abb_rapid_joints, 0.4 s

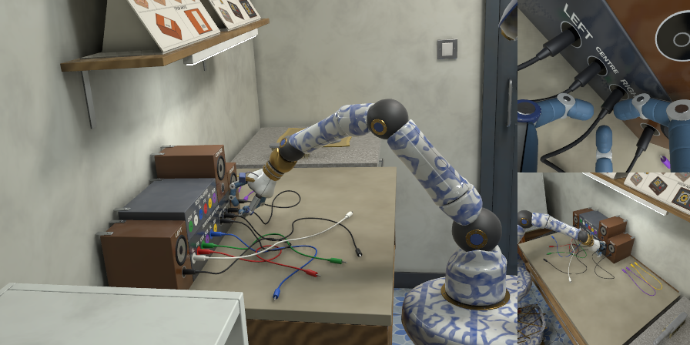R joints -1 32 -23 87 56 34 7, 715 -111 55, 67 10 -73, 38 -89 23, 24, tips 0 -20 132, 17 10 132, -17 10 133. Torso joints 382. Base. Camera 57 1396 687, 35 -89 -30, -94 -34 -8
MoveAbsJ [-0.7,31.8,-23.1,87.1,55.7,33.6,6.8], vmax, fine, tool0;
g_MoveTo 24.2;
Set_thumb [0.0,-20.2,131.7];
Set_index [17.3,10.2,132.3];
Set_middle [-17.1,10.3,133.0];
Set_torso [382.0];
Set_base [0.0,0.0,0.0];

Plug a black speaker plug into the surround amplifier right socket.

MoveAbsJ [-1.0,27.8,-23.8,90.7,54.4,34.0,6.6], vmax, fine, tool0;
g_MoveTo 25.0;
Set_thumb [0.0,-21.5,132.5];
Set_index [16.8,10.4,132.9];
Set_middle [-17.3,10.3,132.9];
Set_base [0.3,0.0,0.0];
